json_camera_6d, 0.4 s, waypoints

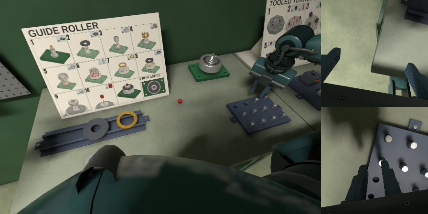R 366 -59 561, 10 53 84, 70 56 -44, 24. L -416 137 300, 0 62 78, 96 -23 18, 110. Base. Head -17 52. Camera 466, 0 -62 -78
{"right": {"position": [0.366, -0.059, 0.561], "rotation": [0.710, -0.631, 0.312, 0.696, 0.564, -0.444], "gripper": 0.024}, "left": {"position": [-0.416, 0.137, 0.300], "rotation": [-0.295, -0.748, 0.594, 0.956, -0.232, 0.182], "gripper": 0.110}, "base": [0.000, 0.000, 0.000], "head": [-0.299, 0.901]}

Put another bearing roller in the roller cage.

{"right": {"position": [0.376, -0.048, 0.558], "rotation": [0.713, -0.630, 0.309, 0.693, 0.565, -0.448], "gripper": 0.024}, "left": {"position": [-0.416, 0.137, 0.300], "rotation": [-0.295, -0.748, 0.594, 0.956, -0.232, 0.182], "gripper": 0.110}, "base": [0.000, 0.000, 0.000], "head": [-0.298, 0.901]}
